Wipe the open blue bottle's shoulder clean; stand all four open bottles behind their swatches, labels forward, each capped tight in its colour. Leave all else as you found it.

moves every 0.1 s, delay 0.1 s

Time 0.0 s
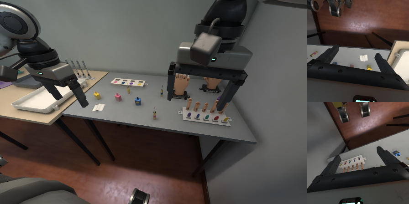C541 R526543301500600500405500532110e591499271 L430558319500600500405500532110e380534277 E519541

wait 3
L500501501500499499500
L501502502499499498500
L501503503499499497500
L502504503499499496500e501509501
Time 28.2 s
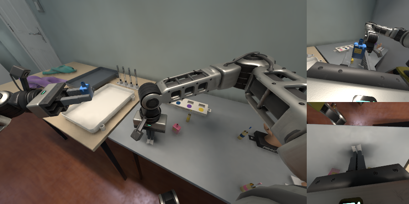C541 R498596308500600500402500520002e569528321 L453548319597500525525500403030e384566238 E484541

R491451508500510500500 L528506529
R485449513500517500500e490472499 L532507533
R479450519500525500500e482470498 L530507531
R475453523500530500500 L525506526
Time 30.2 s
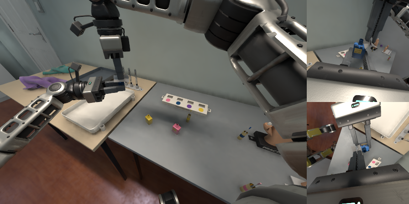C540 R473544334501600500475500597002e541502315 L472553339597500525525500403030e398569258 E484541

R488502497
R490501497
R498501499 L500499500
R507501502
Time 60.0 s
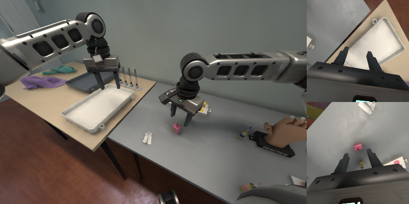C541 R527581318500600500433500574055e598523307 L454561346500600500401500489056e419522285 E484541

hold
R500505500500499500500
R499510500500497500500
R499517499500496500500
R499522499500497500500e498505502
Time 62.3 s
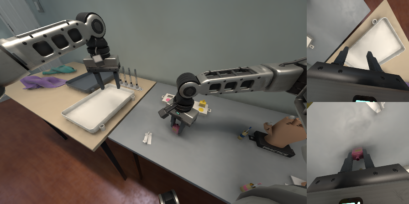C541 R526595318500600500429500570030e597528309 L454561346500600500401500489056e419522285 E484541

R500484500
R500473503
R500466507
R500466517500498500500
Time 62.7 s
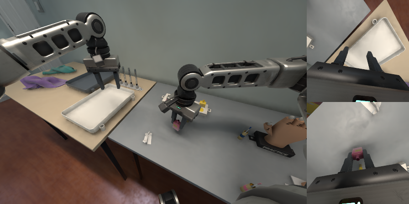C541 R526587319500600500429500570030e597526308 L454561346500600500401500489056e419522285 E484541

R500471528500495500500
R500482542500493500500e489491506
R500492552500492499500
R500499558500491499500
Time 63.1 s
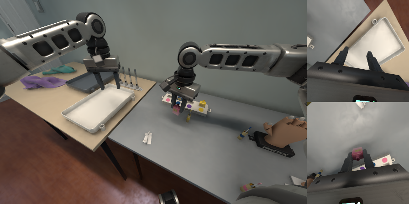C541 R526577333500600500423500564030e595522309 L454561346500600500401500489056e419522285 E484541

R500502559500491500500
R501506559501491500500
R501510558501491500500e473504513
R500515553501491500500e470505513
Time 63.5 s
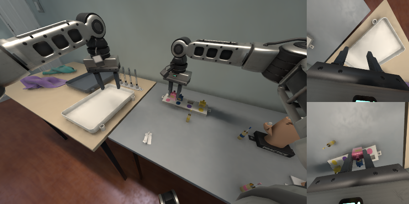C541 R526578357500600499416501554030e586523314 L454561346500600500401500489056e419522285 E484541

R500519546501492500500
R501520535501494500500
R501517524501496500500
R500512512
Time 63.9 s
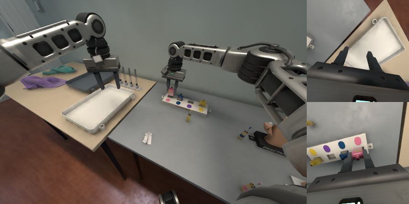C541 R527586375500600499410500544030e572527320 L454561346500600500401500489056e419522285 E484541

R500507504
R500503501
hold
hold
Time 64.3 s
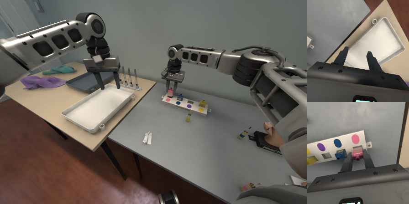C541 R526588376500600500410500544030e571528320 L454561346500600500401500489056e419522285 E484541

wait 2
R500502500
R500503500
R500505500
R500507500
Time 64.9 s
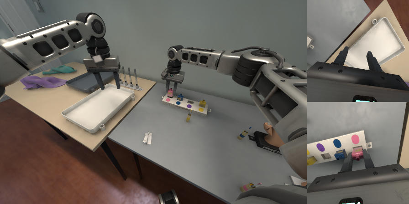C541 R526589376500600499410500544030e571528320 L454561346500600500401500489056e419522285 E484541

R500508500
R500508500
R500506500
R500506500
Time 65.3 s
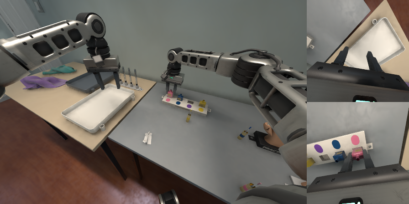C540 R526591377500600500410500544030e571530321 L454561346500600500401500489056e419522285 E484541

R500507500
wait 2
R500508500500500500500
R500511500
R500515500
R500517499
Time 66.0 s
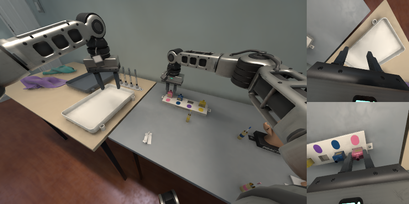C540 R526592377500600500410500544030e571531321 L454561346500600500401500489056e419522285 E484541

R500518499
R500518499
R500519499
R500521499
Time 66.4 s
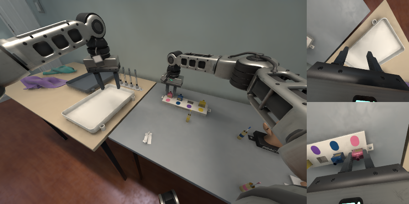C540 R526594377500600500410500544030e571532321 L454561346500600500401500489056e419522286 E484541

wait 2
R500516499
R500511499
R500506499
R500502499499500500517
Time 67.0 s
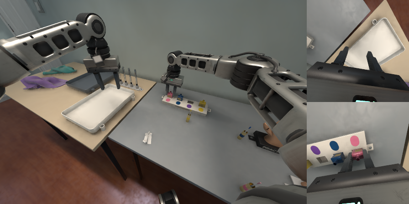C540 R526594377500600500410500544030e571532321 L454561346500600500401500489056e419522286 E484541

R500501499
hold
hold
R500498500
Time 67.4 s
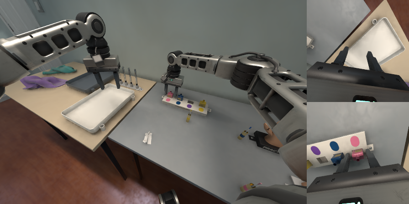C541 R526594376500600500410500544047e571532320 L454561346500600500401500489056e419522285 E484541

R500493500
R499485499500498500500e500490500
R498475496500493500500e502483499
R497466493500487500500e504481498
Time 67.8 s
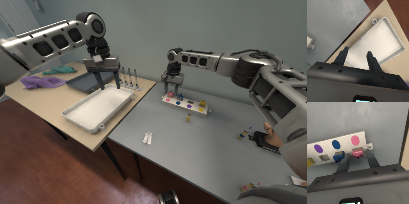C541 R526588376500600500408500540047e571528320 L454561346500600500401500489056e419522285 E484541

R495458488500479500500
R493453484500473500500
R492456482500470500500
R493463483500471500500
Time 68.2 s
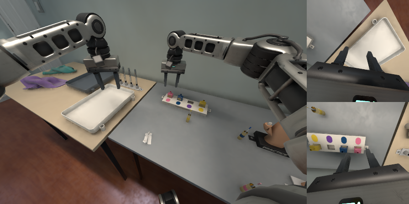C541 R523570370500600500400500505047e574520319 L454561346500600500401500489056e419522285 E484541

R494474487500477500500
R496483491500485500500
R498492495499492500500
hold
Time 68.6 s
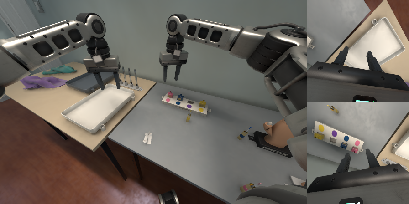C541 R522561365500600500402500481047e575517318 L454561346500600500401500489056e419522285 E484541

hold
hold
B500500497
B500500486
B500500471
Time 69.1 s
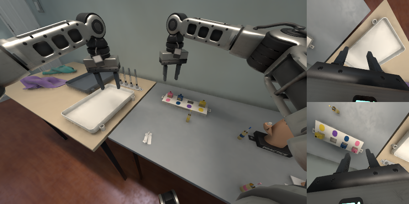C541 R522561365500600499402500480047e575517318 L454561346500600500401500489056e419522285 E484541

L502500500 B500500456
R502500500 B500500444
B500500435
R501500500500501500500 L501500501 B500500429
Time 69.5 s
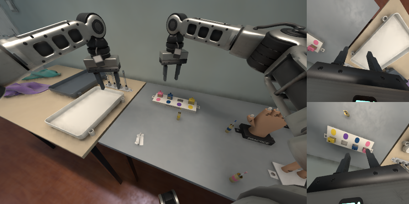C541 R522561365500600499402500480047e578517316 L454561346500600500401500489056e421522287 E484541

B500500426
R501500500 B500500427
B500500432
B500500440
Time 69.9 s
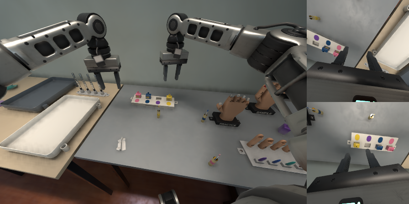C541 R522561365500600499402500481047e575517318 L454561346500600500401500489056e419522285 E484541

R499500500 B500500451
L499500499 B500500464
R498500500 B500500479
B503500489
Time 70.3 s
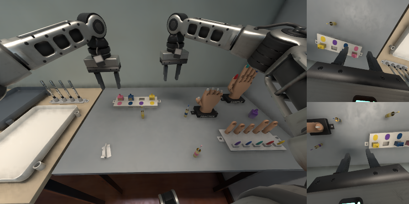C541 R522561365500600499402500481047e575517318 L454561346500600500401500489056e419522285 E484541

R498500500 L498500500 B513500485
L499501501 B528499470
R501502502 L501502502 B543498453
R502502502500500500500 B552497444
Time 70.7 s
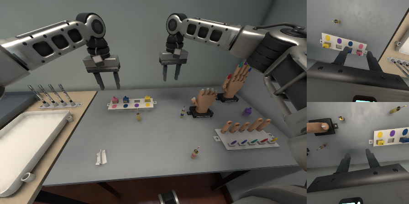C540 R522561366500600500402500481047e575517319 L454561346500600500401500489056e419522286 E484541

B553498443
B545498450
B532499464
B515499482
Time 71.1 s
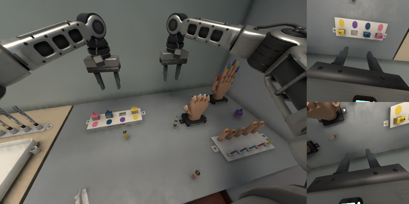C541 R522562365500600500402500481047e575517317 L454562346500600500401500489056e419522285 E484541

hold
R498499498 L499499498
L499499499
hold
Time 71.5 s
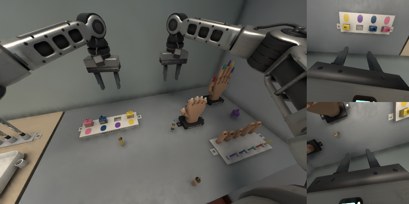C540 R522561365500600500402500481047e575517318 L454561346500600500401500489056e419522285 E484541

hold
hold
R505497495500505500500
R512493488500511500508
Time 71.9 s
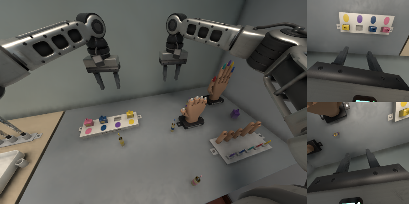C541 R522561365500600500401500483047e576517317 L454561346500600500401500489056e419522285 E484541

R522487479500518500500
R530484472500525500500
R536483467500531500500
R541484464499534500500
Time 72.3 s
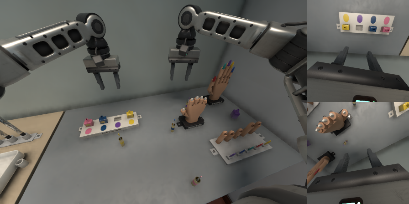C541 R532556356500600501401500511055e585516313 L454561346500600500401500489056e419522285 E484541

R546488466499535500500e544501469
R550493470499535500500e542504466
R553497474499535500500e539508464
R556500479499535500500
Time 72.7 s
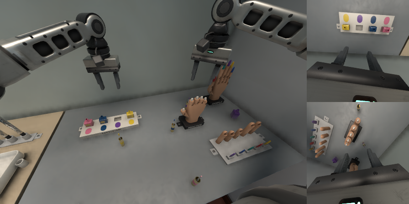C541 R551551342500600500419500558055e604516301 L454561346500600500401500489056e419522285 E484541

R557501484499535500500
R557504490499536500500
R554511495500535499500
R551520499500535499500
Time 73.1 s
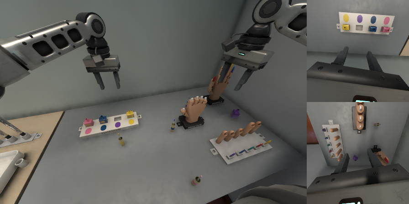C541 R578553336499600500465500594055e619525283 L454561346500600500401500489056e419522285 E484541

R546531503500535499500
R543539506499534500500
R539542507500532500500
R535541506500530499500
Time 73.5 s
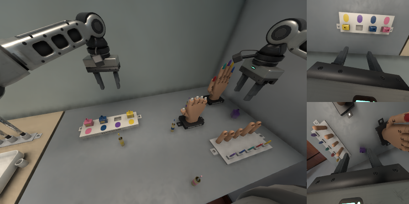C541 R595566338499600499509501600055e623529275 L454561346500600500401500489056e419522285 E484541

R527536504500523499500
R518528504500515500500
R509518502501508500500
R503509501
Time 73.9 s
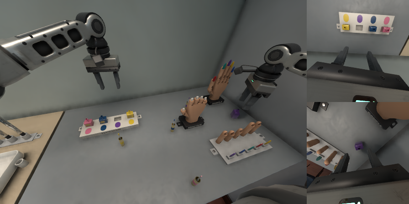C541 R605580340500600499538501592055e625532271 L454561346500600500401500489056e418522285 E484541

hold
R499501500
hold
hold
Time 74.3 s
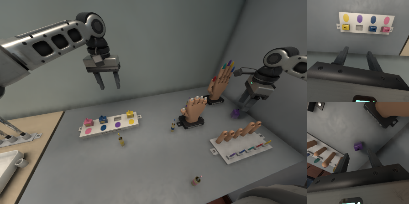C541 R605582340500600500539500592055e625532270 L454561346500600500401500489056e419522285 E484541

R500504501500498500500
R499509501500496500500
R499516501500495500500
R499521501500495500500
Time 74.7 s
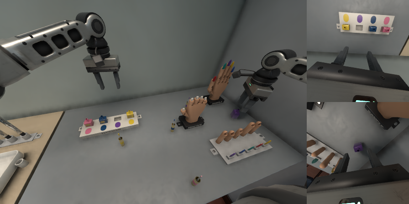C541 R605584340500600500536500593055e625532271 L454561346500600500401500489056e419522285 E484541

R499524501500496500500
R499522501500497500500
R499515501
R500509500
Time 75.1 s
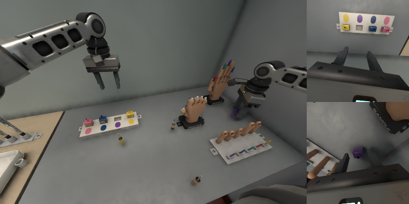C541 R605594340500600500531500595055e624532271 L454561346500600500401500489056e419522285 E484541

hold
hold
R500500500500500500460
R500500500500500500460
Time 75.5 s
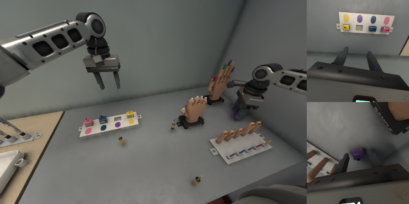C541 R605595340500600500531500595052e624532271 L454561346500600500401500489056e419522285 E484541

R500500500500500500463
hold
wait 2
R500494500 L494500498500495500500
R499487499500498500500 L487500496500489500500
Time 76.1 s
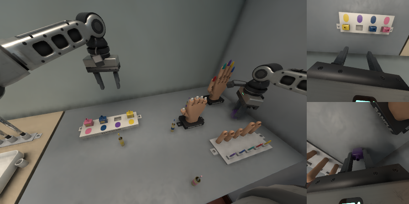C541 R605595340500600500531500595030e624532271 L453561346500600500401500487056e418522285 E484541

R494479496500493500500 L477500494500481500500
R488475492500487500500 L469500492500473500500
R481470487500478500500 L458500489500464500500
R475467482500470500500 L450500487500458500500e467501480
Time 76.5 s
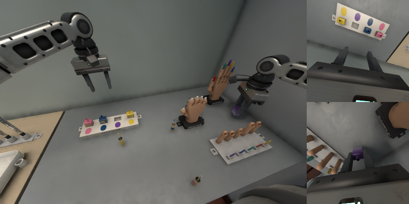C541 R601586338500600500517500599030e625532270 L443561343500600500410500457056e411523282 E484541

R467467476500461500500 L447500486500455500500e468500478
R461470472499454500500 L448500486500455500500e470501476
R459473469499450500500 L455500487500461500500e476501479
R457474469499448500500 L464500490500468500500
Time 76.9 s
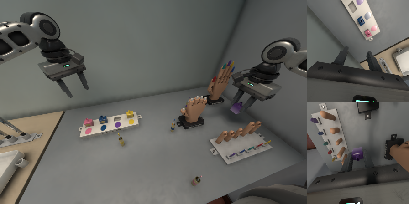C541 R587573327500600500458500591030e625532268 L421561337500600500454500411056e398524272 E484541

R455477470499447500500 L475500493500477500500
R452480472499447500500 L483500496500485500500
R450486474499448501500 L491500498500492500500
R447490477499448501500e485482531
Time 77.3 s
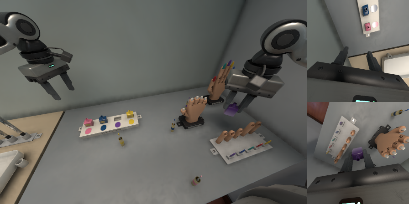C541 R568563315501600500407501536030e624530273 L411561334500600500483500402056e392524267 E484541

R444494481499447501500e480476538 L500500500
R442497485500447500500e472474544
R441500488499447500500e463476548
R440501492499448501500e454479548
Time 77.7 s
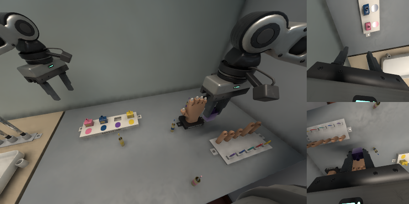C541 R545561307501600501408501461030e615521289 L411561334500600500484500401056e392524267 E484541

R439501497499448501500e450481545
R438501500499448501500
R438501504500447501500
R439502509500447501500
